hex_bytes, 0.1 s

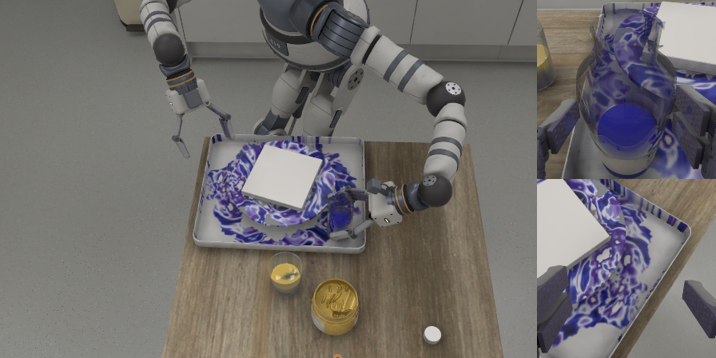R -199 1031 876, 29 82 -50, -87 0 -50, 100. L 92 1126 725, -86 50 7, 8 0 100, 84. Camera 1194, -5 80 60, 100 6 0

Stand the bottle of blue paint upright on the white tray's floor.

8008008008008008002A57FA7FF80180080080042E
